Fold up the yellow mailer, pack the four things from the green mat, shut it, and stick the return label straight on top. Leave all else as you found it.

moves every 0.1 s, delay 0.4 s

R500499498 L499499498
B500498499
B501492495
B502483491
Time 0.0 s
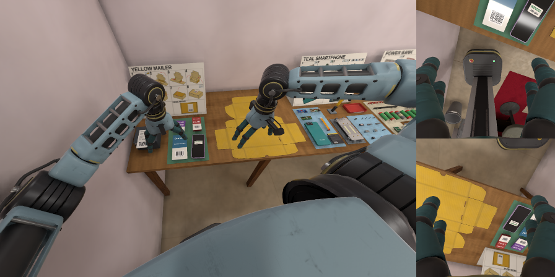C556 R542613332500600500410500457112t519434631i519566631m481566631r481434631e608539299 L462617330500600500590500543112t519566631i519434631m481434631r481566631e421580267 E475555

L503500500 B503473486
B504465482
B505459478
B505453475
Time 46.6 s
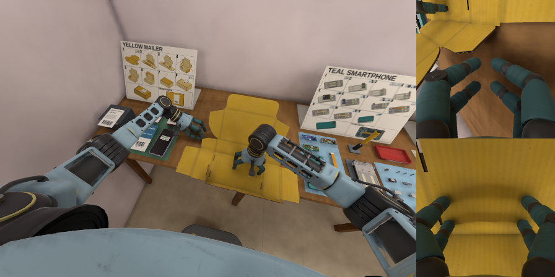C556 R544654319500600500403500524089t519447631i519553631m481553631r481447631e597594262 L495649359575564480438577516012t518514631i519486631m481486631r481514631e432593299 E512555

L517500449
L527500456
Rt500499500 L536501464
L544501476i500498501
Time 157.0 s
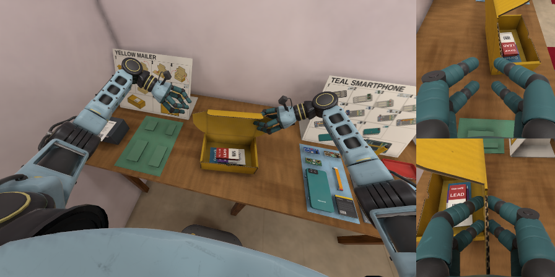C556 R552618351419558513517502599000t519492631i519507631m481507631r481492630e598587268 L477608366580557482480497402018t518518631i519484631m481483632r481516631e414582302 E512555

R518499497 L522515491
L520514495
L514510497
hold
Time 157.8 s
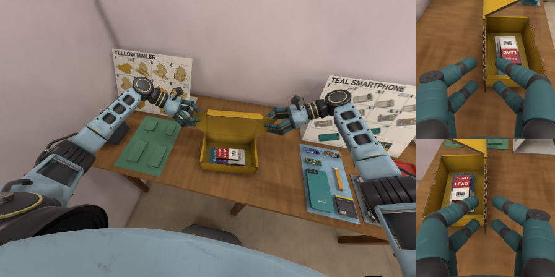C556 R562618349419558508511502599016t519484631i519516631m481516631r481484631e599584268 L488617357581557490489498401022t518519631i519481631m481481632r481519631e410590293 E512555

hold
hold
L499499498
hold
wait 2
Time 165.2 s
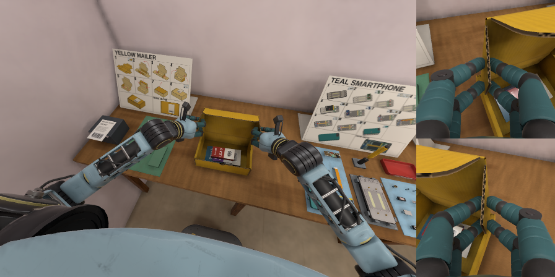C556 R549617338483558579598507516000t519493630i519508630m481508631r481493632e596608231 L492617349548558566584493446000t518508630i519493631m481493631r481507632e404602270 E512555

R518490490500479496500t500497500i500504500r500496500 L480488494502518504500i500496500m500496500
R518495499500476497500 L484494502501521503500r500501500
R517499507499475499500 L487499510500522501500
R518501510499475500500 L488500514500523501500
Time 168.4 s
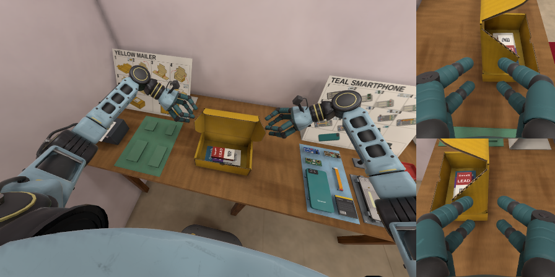C556 R560613344423562516520500598030t519477631i519523631m481523631r481477631e605588259 L484613359577562483480499402030t518523631i519477631m481477631r481524631e412586298 E512555

R491513476515500497500 L499513475515500497500
R493514474517500496500 L497515473517500496500
R494516474518500496500 L496517473518500496500
R494518475519500496500 L495518474518500496500t501501499
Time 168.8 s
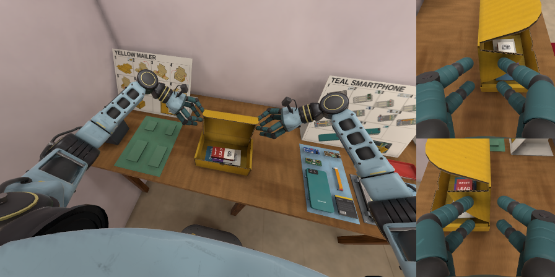C556 R552614344424562518520497598029t519477631i519523631m481523631r481477631e604590258 L491614356578562486480503402030t518523631i519477631m481477631r481524631e412588296 E512555

R495520475519500497500e509505461 L495519475519501496500i500503500
R495521476519499497500 L495521476519501496500
R495522477519499496500i500499500 L496522477519500496500i500504500
R496523480519500496500i500498500 L496523479519500496500t500498500i500505499m500504499r500495499
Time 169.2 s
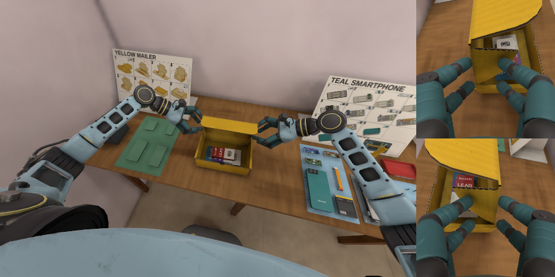C556 R549619337426561529520478596031t518477632i519523631m481523631r481477631e608594246 L491619348580560498481522404032t518523631i519475631m481477631r481524631e403590287 E512555

R496522483517500496500t500500499 L497522483517500497500t500495499i500510497m500509497r500490497
R498519486514500497500i500497500 L497520487514500498500t500491498i500515496m500514496r500486496
R505510491506500499500 L492511494506500499500t500493498i500513496m500510497r500490497
R514501496497500501500i500496500 L486501501497500501500t500496499i500510497m500505499r500495499
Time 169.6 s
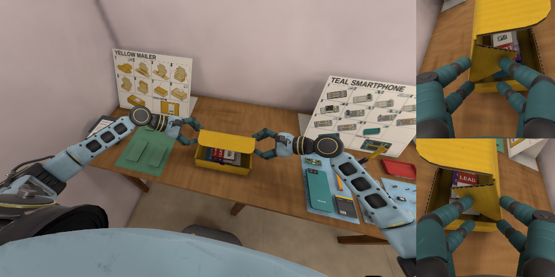C556 R548625329428556542518457589032t518477632i519525631m481523631r481477631e611596233 L489625341583555510482543411034t519524630i519474632m481477631r481524631e396591276 E512555

R522491498489500502500t501501500 L479492506489500502500t500499501i500506499m500499501r500501501
R527486498484500503500 L475486509483500503500i500501501m500497502r500503502
R529482497481500504500i500500499 L472482509481500504500t500507502i500492502m500488503r500512503
R529481496480500504500i500501500 L472480508480500504500i500492502
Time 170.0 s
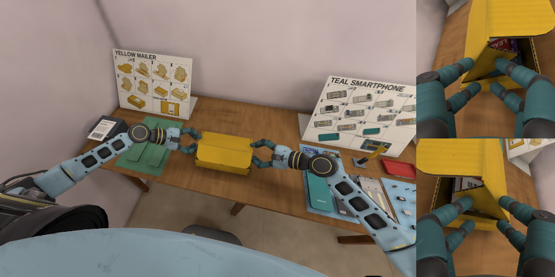C556 R547632325430551551517443580032t518476631i519524631m481523631r481477631e610597225 L488631337584550519484557420022t519518629i519479630m481488628r481512628e393592268 E512555

R525483496482500504500 L475482506483500504500
R520485497485500503500t499500500i500501500 L480485505486500503500
R512490497 L488491503491500502500
R507495498
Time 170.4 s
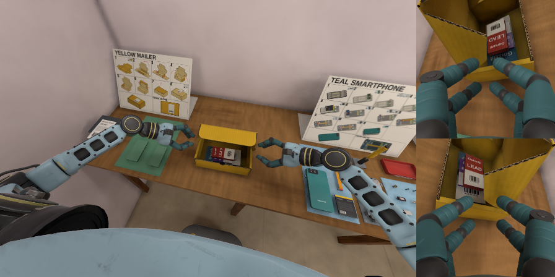C556 R555628324429556543518456588028t519477631i519521631m481523631r481477631e614593227 L480628339583555511482544412018t519518630i519483630m481485629r481514630e391588271 E512555

L498498499
hold
hold
hold
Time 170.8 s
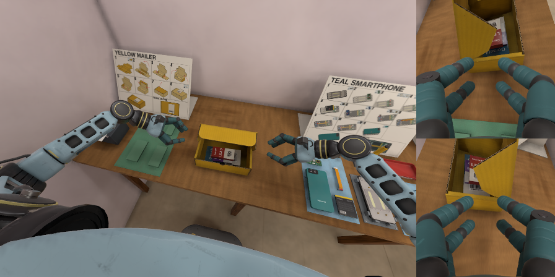C556 R562624323427560533520473594029t519477631i519523631m481523631r481477631e616589230 L473623341581559501481527406030t519523631i519477631m481477631r481523631e390585274 E512555

R497491500495500500500t500492500i500508500m500507500r500493500 L489495498503500500500t500498499i500503499m500503499r500497499
R494481500490500500500 L476490495506500500500t500494498i500510497m500510497r500489497
R490469500484500500500 L460484492510499500500t500498500i500504499m500504499r500496499e473464478
R488462499481500499500 L451481490512498500500t500494499i500511497m500510497r500489497e468448473
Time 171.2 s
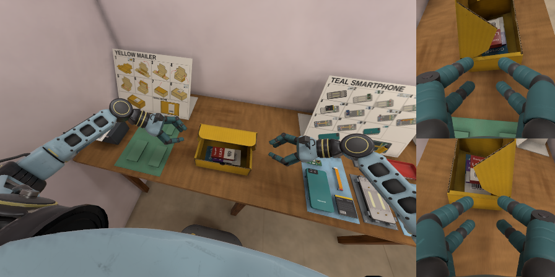C556 R563623323427560532520474594029t518477631i519523631m481523631r481477631e616589230 L473623341580559500481526405030t519523631i519477631m481477631r481523631e390584275 E512555

R488462499481500499500 L453483490514497501500t500502502i500496502m500496502r500504502e473453469
R490465500482500499500m500501500 L460487490514496502500t500502501m500496502e483476464
R491468500483499500500 L464491490514495503500r500507502e493502458
R487466502482499500500 L462495490515493504500e500521448
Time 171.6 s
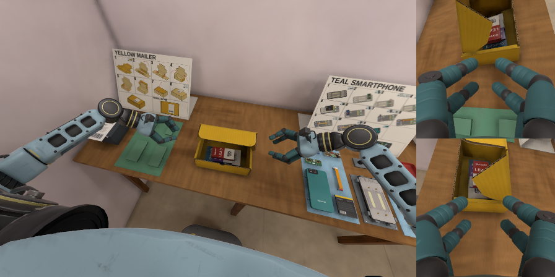C556 R561617323426563525520485597044t518470631i519530631m481529631r481471631e617587233 L464620340580559505482533407021t519520630i519483629m481483629r481517630e386579271 E512555

R479463503480500499500 L457498489517490505500e506526442
R466469506482500499500 L455502488518488506500e511527439
R455480509487500499500 L454505488519487506500
R447493512 L456506489519487507500e524529443
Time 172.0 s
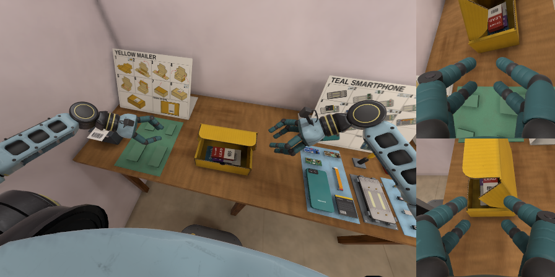C556 R558606323427568511520506598045t518469631i519531631m481530631r481470631e616585243 L451616337579559518486547413025t519521631i519480631m481480631r481520631e379569259 E512555

R445501514 L457506489519486507500e530530446
R444506514 L458506488518486507500
R445508514 L458507488518486506500e537527455
R449510513 L459507488519486506500e543529461
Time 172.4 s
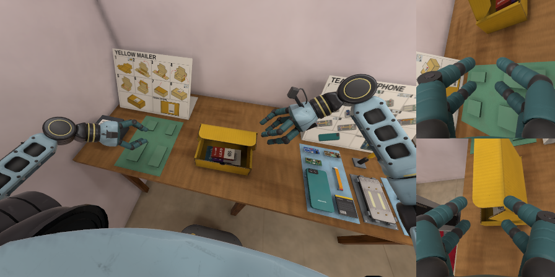C556 R547597325428569497519524595045t518469631i519531631m481530631r481470631e611583256 L437616335572557540493563423026t519521631i519479631m481479631r481521631e382578240 E512555

R455513511 L459507489519486506500e546529467
R469516505505500500500 L460507489519486507500
R483517498509501499500 L460506489519487507500
R493517491515501498500 L461506489519487507500
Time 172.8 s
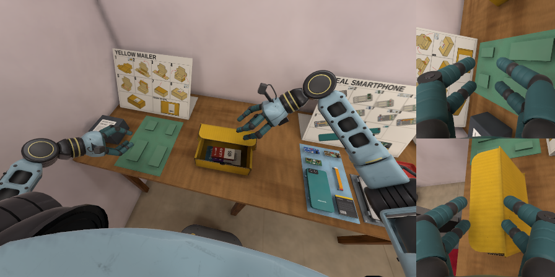C556 R528598330428569496519526595045t518469631i519531631m481530631r481470631e602584267 L422618332560551562498578437026t519521631i519479631m481479631r481521631e392586223 E512555

R498516487520501497500 L460506489519487506500
R498515484523500496500 L458508490519486506500
R498514484524500495500m500499500 L456511492519486506500
R497515484524500495500 L453517497517488506500
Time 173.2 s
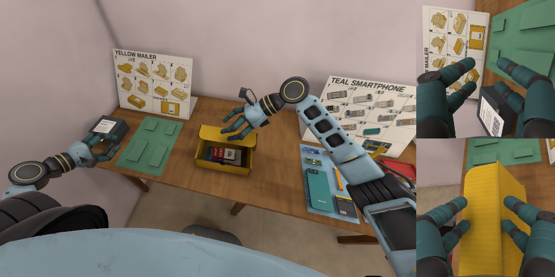C556 R518603332428570498519522596045t518469631i519531631m481531631r481470631e596587270 L410620329548541578500588453026t519521631i519479631m481479631r481521631e406595213 E512555

R497515485524500495500 L452523503514490505500
R498518486524499496500 L454528509509493503500
R498520488524499496500 L456531514
R499523490522499496500 L463529516
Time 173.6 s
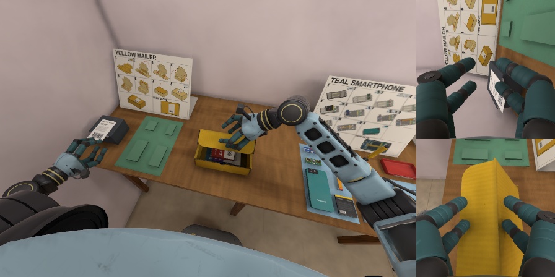C556 R517609328432571518520494598045t518469631i519531631m481531631r481469631e600591263 L394622327531523592499597476026t519521631i519479631m481479631r481521631e418603212 E512555

R499524492520500496500 L470525515e480503530
R499525494517500496500 L480517510500499500500e485500520
R500526495514500497500
R500526495511500498500
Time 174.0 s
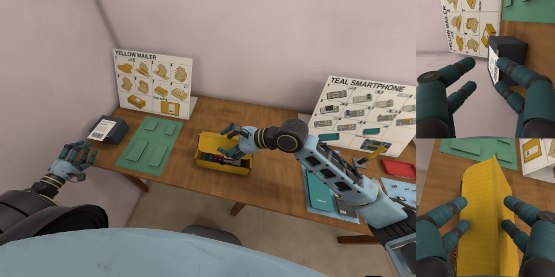C556 R517615325436567537519467592045t518469631i519531631m481531631r481469631e605594253 L379631330524514596497599486026t519521631i519479631m481479631r481521631e420609223 E512555

R500527494508500499500
R500523496503500500500
R500519498496500501500r500501499
R501512500488500502500e500496510
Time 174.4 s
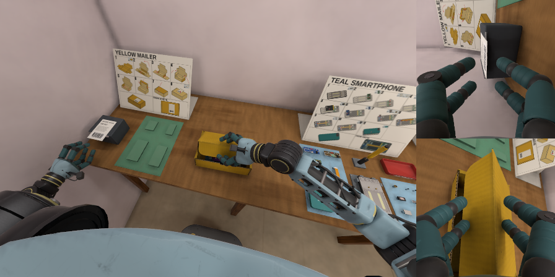C556 R516623323438561549517449585045t518469631i519531631m481531631r481469631e606597245 L372637333523513596497599487026t519521631i519479631m481479631r481521631e415610231 E512555

R501507501482500503500
R501501500478500504500
R500499499476500505500m500497500r500504500
R500499499475500505500
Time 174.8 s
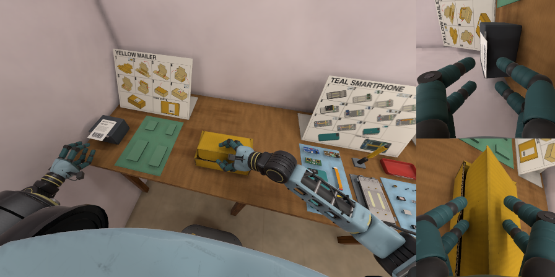C556 R516630322438560551517447583045t518469631i519531631m481532631r481467631e605599242 L372637333523514596497599486026t519521631i519479631m481479631r481521631e415610231 E512555

R500499499475500505500m500496500r500501500
R500499500475500505500
R501499501475500505500m500495500r500499500
R501502501476500505500m500494500
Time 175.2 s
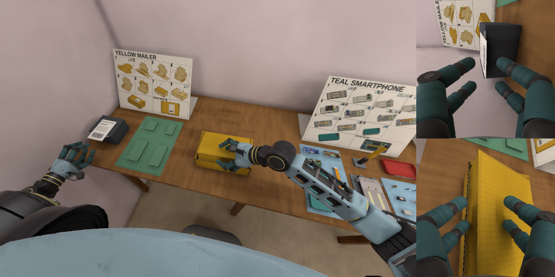C556 R516631322436567538519466592045t518469631i519531631m481533631r481469630e605597247 L372637333523514596497599486026t519521631i519479631m481479631r481521631e415610231 E512555

R501504501478500505500
R501507501482500504500
R500509500486500503500m500496499
R500508499491500502500
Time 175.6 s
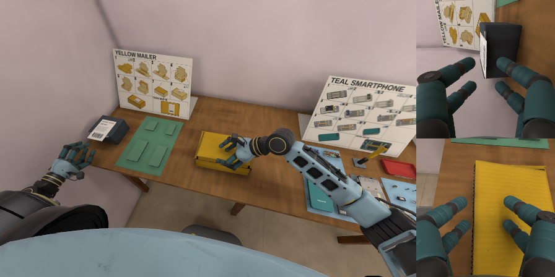C556 R516631322432571516520498598045t518469631i519531631m481532631r481470631e602596253 L372637333523514596497599486026t519521631i519479631m481479631r481521631e415610231 E512555

R500504499
R503493498m500499500
R506481498m500500501
R517471502501500496500m500501500
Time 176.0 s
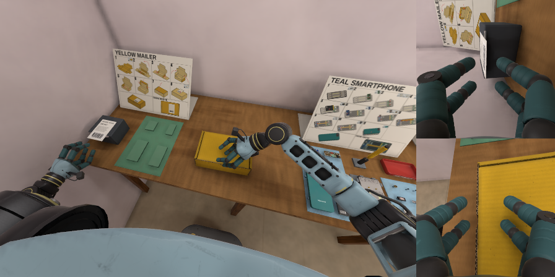C556 R516633322429570502520517597045t518469631i519531631m481529631r481470631e599596257 L372637333523514596497599486026t519521631i519479631m481479631r481521631e415610231 E512555

R529468506502499491500m500503500
R541475511503498485500m500503500
R549485516503498481500
R554493519504498478500
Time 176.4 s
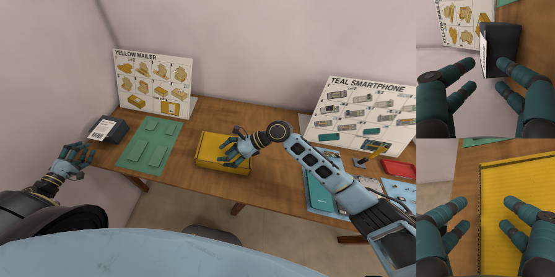C556 R517631322428570500520521596045t518469631i519531631m481527631r481470631e599596258 L372637333523514596497599486026t519521631i519479631m481479631r481521631e415610231 E512555

R556498520504498476500
R556498519504497476500
R554499519504498477500
R547499517503498480500
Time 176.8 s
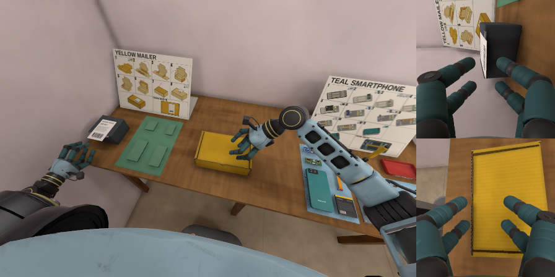C556 R530623326441580501521514597045t518469631i519531631m481530631r481470631e603590261 L372637333523514596497599486026t519521631i519479631m481479631r481521631e415610231 E512555

R539499514503499483500
R526499508502499488500e503488506
R514499504
hold
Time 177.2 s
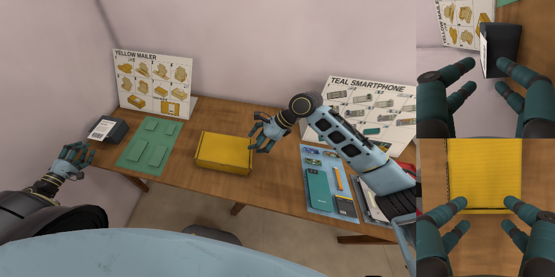C556 R548623332463593504521505598045t518469631i519531631m481530631r481470631e606583264 L372637333523514596497599486026t519521631i519479631m481479631r481521631e415610231 E512555

hold
hold
L502500509t500497500i500503500m500503500r500497500
L505501519t500496499i500506498m500506498r500494498
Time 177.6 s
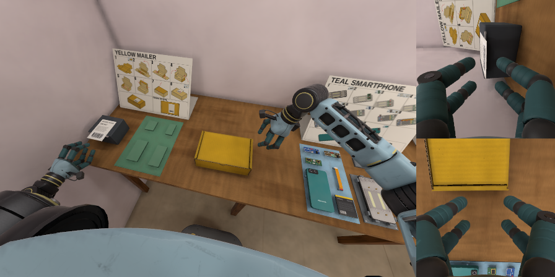C556 R556623335474597505520501598045t518469631i519531631m481530631r481470631e607579266 L372637333523514596497599486026t519521631i519479631m481479631r481521631e415610231 E512555

L506502527t500497500i500503500m500502500r500497500
L507502529t500495499i500508498m500508498r500492498
L506502526t500501501i500499501m500499501r500501501
L506502522t500501501
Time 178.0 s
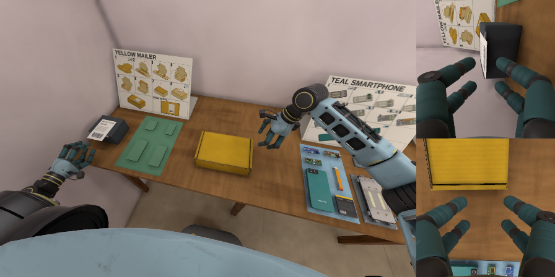C556 R557623335475597505520500598045t518469631i519531631m481530631r481470631e607578266 L372637333523514596497599486025t519521631i519479631m481480631r481521631e415610231 E512555

L504501514r500503501
hold
Li500499500
hold
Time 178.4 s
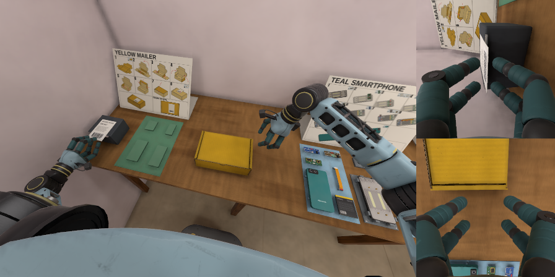C556 R557623335475597505520500598045t518469631i519531631m481530631r481470631e607578266 L374638343523514596497599487016t519517631i519485630m481485630r481516630e414611237 E512555

hold
Rt500511500i500488500m500488500r500511500 Lt500494499i500505500m500505500r500495500
hold
Rt500512500i500488500m500488500r500511500 Lt500494500i500505500m500505500
Rt500505500i500495500m500496500r500505500 Lt500495500i500505500m500505500r500495500
Rt500504499i500493498m500493498r500506499 Lt500495500i500505500m500505500r500495500
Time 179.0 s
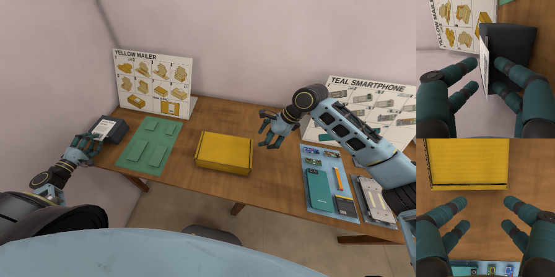C556 R557623335475597505520500598045t518469631i519531631m481530631r481470631e607578266 L375638346523514596497599486020t519518632i519482631m481482631r481518631e414611240 E512555

Rt500504500i500495500m500496500r500503500 Lt500495500i500505500m500505500r500495500
Rm500496500r500504500 Lt500495500i500505500m500505500r500495500
Rr500503501 Lt500496500i500505500m500505500r500495500
Rt500504499i500493498m500493498r500508498 Lt500498499i500504499m500504499r500497499
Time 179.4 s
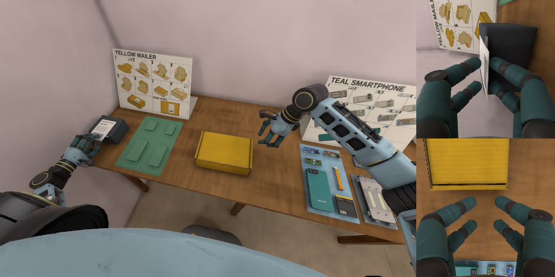C556 R557623335475597505520500598021t518482631i519519631m481519631r481481631e607578266 L375638346523514596497599486008t519512631i519487631m481488631r481513631e414611240 E512555

Rt500501500i500499500m500499500r500501500 Lt500493496i500512494m500512494r500489495
Ri500501500 Lt500487493i500519489m500519489r500482490
Rr500498501 Lt500485492i500521487m500521487r500479488
Rm500502501
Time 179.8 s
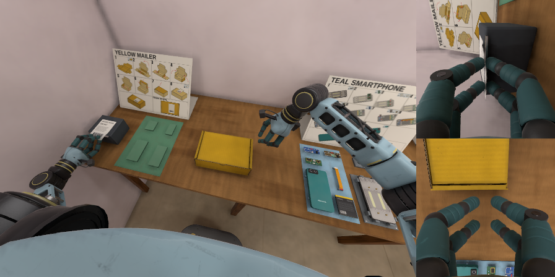C556 R557623335475597505520500598013t518485631i519514631m481515631r481484631e607578266 L375638346523514596497599486000t519507631i519492632m481492632r481507631e414611240 E512555

Lt500487493i500520489
L501494498
L501485498m500519489r500481489
L504473496
